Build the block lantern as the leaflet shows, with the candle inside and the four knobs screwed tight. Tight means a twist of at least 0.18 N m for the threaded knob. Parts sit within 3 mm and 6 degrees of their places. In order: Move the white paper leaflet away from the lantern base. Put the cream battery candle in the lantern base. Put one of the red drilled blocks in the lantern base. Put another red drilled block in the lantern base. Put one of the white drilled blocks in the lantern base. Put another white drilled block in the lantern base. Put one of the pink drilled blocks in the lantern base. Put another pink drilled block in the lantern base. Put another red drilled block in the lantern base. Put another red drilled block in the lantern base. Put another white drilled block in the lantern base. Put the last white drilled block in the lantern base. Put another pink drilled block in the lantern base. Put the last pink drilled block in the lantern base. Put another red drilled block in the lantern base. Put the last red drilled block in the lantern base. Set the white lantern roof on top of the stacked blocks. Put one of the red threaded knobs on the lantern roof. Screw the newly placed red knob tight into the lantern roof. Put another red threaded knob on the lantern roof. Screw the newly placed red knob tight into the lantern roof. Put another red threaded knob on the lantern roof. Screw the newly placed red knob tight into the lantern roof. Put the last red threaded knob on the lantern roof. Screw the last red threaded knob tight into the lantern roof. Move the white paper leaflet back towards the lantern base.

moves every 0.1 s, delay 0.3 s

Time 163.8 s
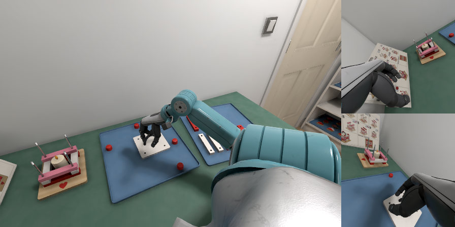C537 R483615360486597481416498554015t515525624i515568625m507544574e566596323 L406583266500600500577500437050t515486624i521421625m504421625e403568189 E441537

R551506512505487497500
R551505512505487497500
R551505512505486498500
R551506512505486498500
R551506512506487498500
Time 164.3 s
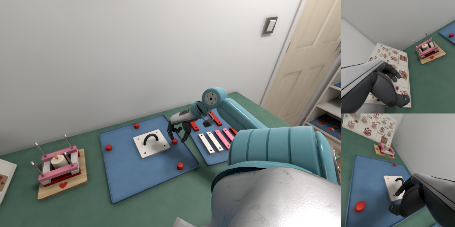C537 R510618367493599488405498532015t515525624i515568625m507544574e580591316 L406583266500600500577500437050t515486624i521421625m504421625e403568189 E441537

R551506512506487498500
R551506512506487499500
R551506512506486499500
R552506512506486499500
R552505512506487499500
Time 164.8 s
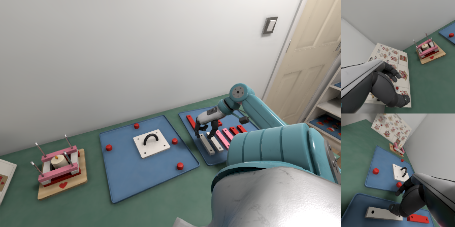C537 R537621374497600497400497508015t515525624i515568625m507544574e587587312 L406583266500600500577500437050t515486624i521421625m504421625e403568189 E441537

R552506511506487499500
R551506512506487499500
R549506511506487498500
R540504509505489498500
R529503507503492498500
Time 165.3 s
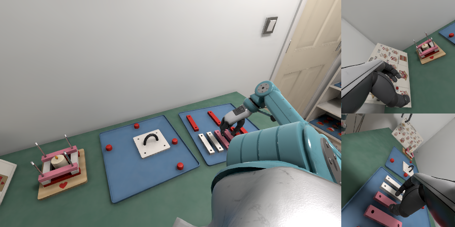C537 R565624380496600507401497483015t515525624i515568625m507544574e590581314 L406583266500600500577500437050t515486624i521421625m504421625e403568189 E441537

R515502504502496499500
R505501502
hold
hold
hold
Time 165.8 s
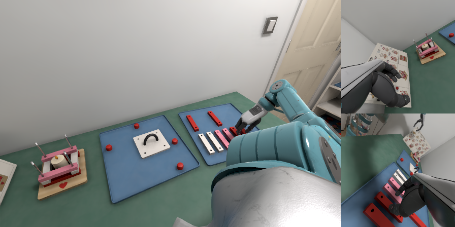C537 R581625384495599513405499469015t515525624i515568625m507544574e589574322 L406583266500600500577500437050t515486624i521421625m504421625e403568189 E441537

R501508501500500499500
R501514502
R501516502
R500515501
R500514500
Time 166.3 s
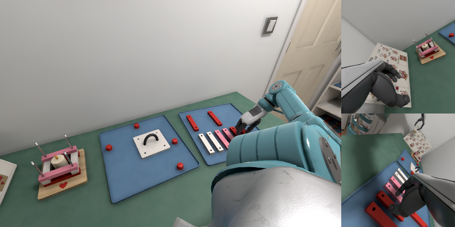C537 R581627385496599513405500469015t515525624i515568625m507544574e589574322 L406583266500600500577500437050t515486624i521421625m504421625e403568189 E441537

R500511500
R500506500
hold
hold
Rt500503500i499498500
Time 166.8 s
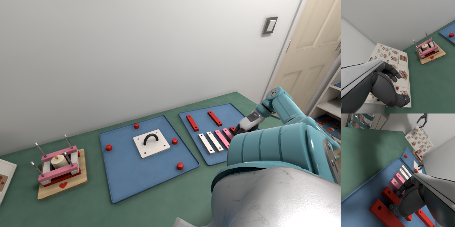C537 R581634385496599513405500469015t515525624i515568625m507544574e586575324 L406583266500600500577500437050t515486624i521421625m504421625e403568189 E441537

Rt500505500i500495500
hold
Rt500504500i500495500
Rt500500499i500499500
Rt501506498i501493498m500500499
Rt501512497i502488496m500500497
Rt501516496i502485495
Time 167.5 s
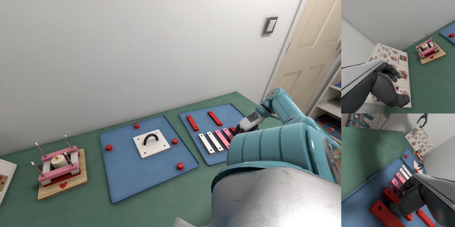C537 R581634385496599513405500469010t515529624i515564626m507544574e586576324 L406583266500600500577500437050t515486624i521421625m504421625e403568189 E441537

Rt501515496m500500497
Ri502485495m500500497
Rm500500497
Rm500500497
hold
Rm500500497
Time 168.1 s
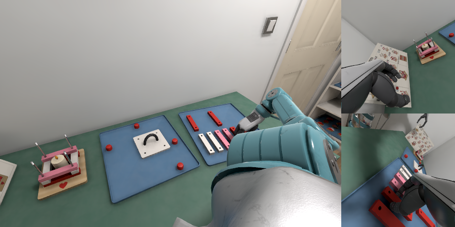C537 R581635385496599513405500469007t515531624i515562625m507544571e586576324 L406583266500600500577500437050t515486624i521421625m504421625e403568189 E441537

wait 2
R499487500m500500497
R496475499
R482473495500499500500
R466479491
R454485489500499500500
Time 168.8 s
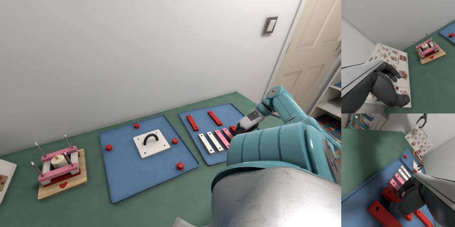C537 R581633385496599513405500469008t515531624i515562625m507544565e587575324 L406583266500600500577500437050t515486624i521421625m504421625e403568189 E441537

R449489487500498500500
R447491486
R447491486
R446491487500499502500e496507499
R446491487500498502500
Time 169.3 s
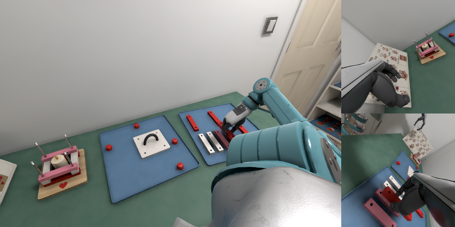C537 R563622380497599514406502467008t515531624i515562625m507544563e589580316 L406583266500600499577500437050t515486624i521421625m504421625e403568189 E441537

R446492486500498501500
R446492487
R446491487500499501500
R446491487500498501500
R446491487
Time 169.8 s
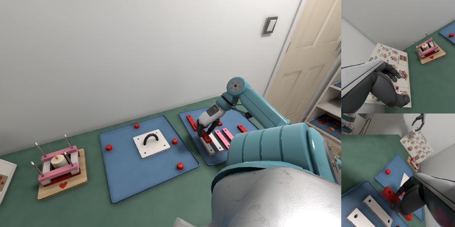C537 R535617373496599514406502465008t515531624i515562625m507544563e587583316 L406583266500600500577500437050t515486624i521421625m504421625e403568189 E441537

R446492487500498501500
R447492487
R447492487500499501500
R446492487500499501500
R445492487500498501500
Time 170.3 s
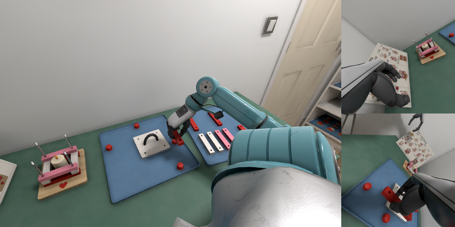C537 R507613365496599514407502462008t515531624i515562625m507544563e580583325 L406583266500600500577500437050t515486624i521421625m504421625e403568189 E441537

R446492487
R447492488500499501500e464491525
R447492488500499502500e456503518
R446492488501499502500e449513511
R445492488501499501500
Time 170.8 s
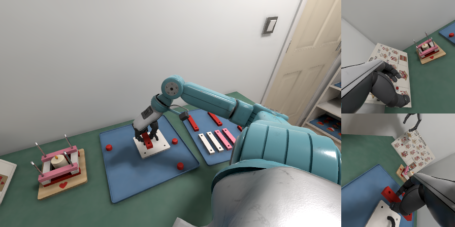C537 R476608356496599514408502460008t515531624i515562625m507544563e567575340 L406583266500600499577500437050t515486624i521421625m504421625e403568189 E441537

R445492487500498501500
R446492486500498501500
R447492486
R447492487501499501500
R447493487501498501500
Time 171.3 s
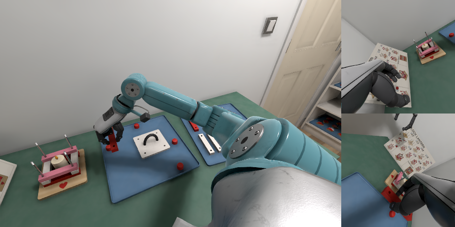C537 R447604349494599514410501457008t515531624i515562625m507544563e539581346 L405583266500600499577500437050t515486624i521421625m504421625e403568189 E441537

R447493487
R447493487501499501500
R449495487501499501500
R453497488
R457500489
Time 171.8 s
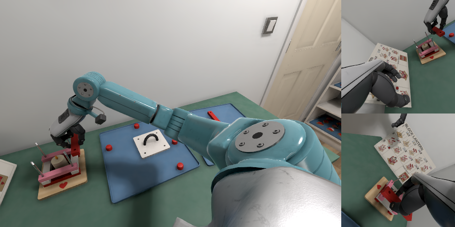C537 R422601342494599514411501455008t515531624i515562625m507544563e510580342 L405583266500600499577500437050t515486624i521421625m504421625e403568189 E441537

R461502490
R467504492
R474504494
R486503498
R496501500
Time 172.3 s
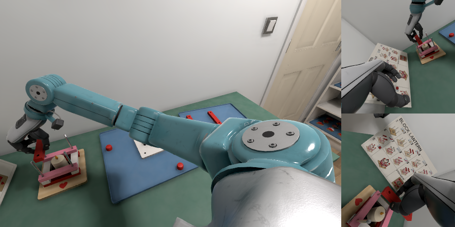C537 R396600335494599515411501454008t515531624i515562625m507544563e488573332 L405583266500600499577500437050t515486624i521421625m504421625e403568189 E441537

R500500501
hold
hold
R500500500500499500500
hold
R500500500
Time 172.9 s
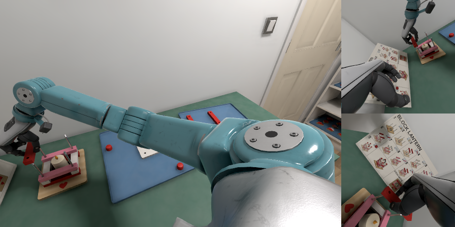C537 R391601334493599515411501454008t515531624i515562625m507544563e482570328 L405583266500600500577500437050t515486624i521421625m504421625e403568189 E441537

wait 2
R500503500499501500500
R500507501
R499508501
R499507500
hold
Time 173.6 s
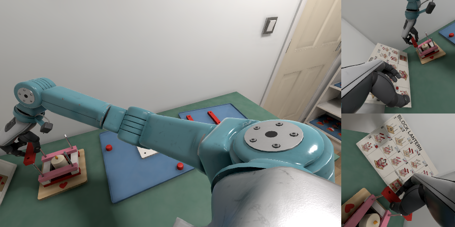C537 R391602334493599514411500454008t515531624i515562625m507544563e482570328 L405583266500600500577500437050t515486624i521421625m504421625e403568189 E441537

hold
R500500500
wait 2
R501510500
R501520500
R500526500
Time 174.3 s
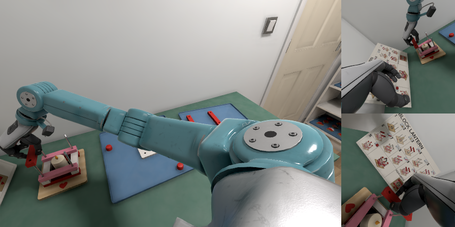C537 R390604334493599514411500454008t515531624i515562625m507544563e482571328 L405583266500600500577500437050t515486624i521421625m504421625e403568189 E441537

R499525500
R500525500
R501522500
R500516500
R500511500t501511497i502489497m500501499
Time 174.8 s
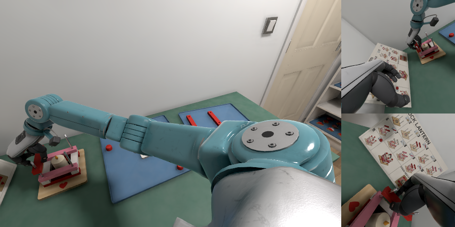C537 R390615334493599514411500454008t515531624i515562625m507544563e483575326 L405583266500600500577500437050t515486624i521421625m504421625e403568189 E441537

R500505500t500504499i500496499m500501500
Rt500499500i500501500m500499500
Rt500498500i500501500m500499501
Rt500498500i500502500
Rt500498500i500502500
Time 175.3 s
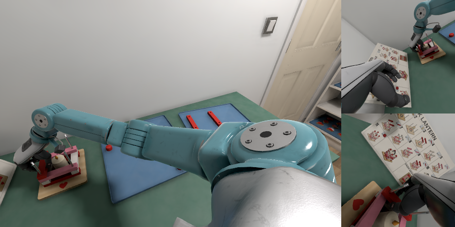C537 R391621334493599514411500454009t515530624i515563625m507545563e483577325 L405583266500600500577500437050t515486624i521421625m504421625e403568189 E441537

Rt500498500
Ri500502500m500500501
Rm500500505
hold
hold
hold
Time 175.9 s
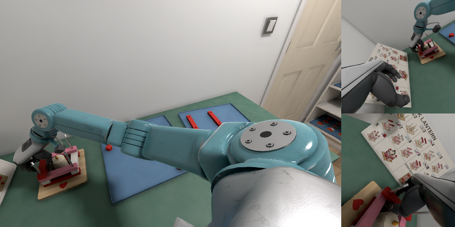C537 R391621334493599514411500454013t515527624i515566625m507544564e483577325 L405583266500600500577500437050t515486624i521421625m504421625e403568189 E441537

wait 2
R500487500
R500473500
R500461500m499500502
R502458501m499499503
R508459504i500501500m500499503
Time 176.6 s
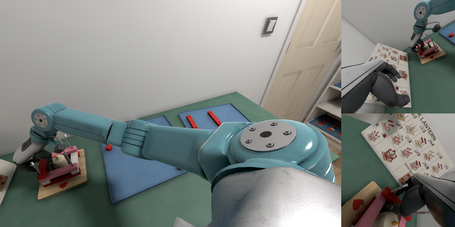C537 R391621334493599514411500454014t515527624i515567625m507544568e483577325 L405583266500600500577500437050t515486624i521421625m504421625e403568189 E441537

R517466508499501500500m500500502
R530480516m500500502
R542494522499501500500m500500502
R548502525500502499500t500499500m500500502
R549503525500502499500m500501502
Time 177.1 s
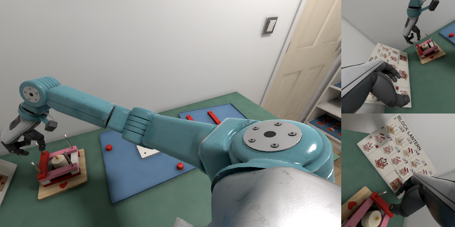C537 R394599336493599514411500455014t515526624i515568625m507543571e485571331 L405583266500600500577500437050t515486624i521421625m504421625e403568189 E441537

R549503524
R549503525499501500500
R548503525499502499500
R548504525
R548505525500501499500
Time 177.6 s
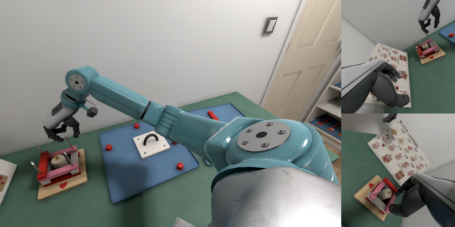C537 R418598348493599514410500457015t515526624i515568625m506543574e506578342 L405583266500600500577500437050t515486624i521421625m504421625e403568189 E441537

R548505525500502500500
R548506524
R548508524499502499500
R548509525
R548510525500501499500
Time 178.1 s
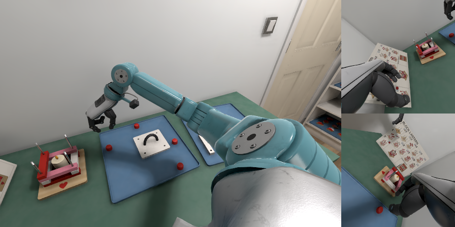C537 R444600362494599514408500460015t515526624i515568625m506544574e530579347 L405583266500600500577500437050t515486624i521421625m504421625e403568189 E441537

R547511524500502500500
R547512524
R547513524500502499500
R546514524
R546515523500501499500
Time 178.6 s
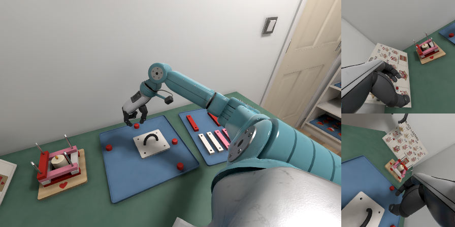C537 R469605375494599513407499463015t515526624i515568625m506544574e552574347 L405583266500600500577500437050t515486624i521421625m504421625e403568189 E441537

R546516523500502499500
R546517523
R546517523500501499500
R546517523500502499500
R546517523
